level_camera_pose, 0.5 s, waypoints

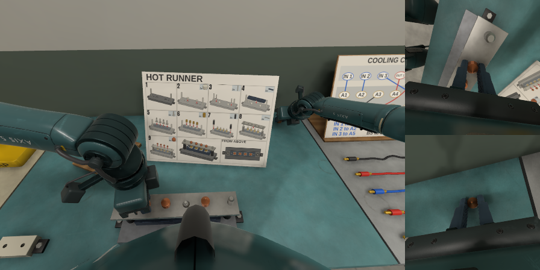R 343 486 576, -2 81 59, 100 0 4, 20. L -131 385 163, 0 100 0, -27 0 96, 20. Base. Camera 504, 0 71 70, 100 0 0
R586622394498581559600500504020 L467596291500600500473500596020 B500500500

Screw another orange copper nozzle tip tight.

R586622394498581559600500504000 L467596291500600500473500596035
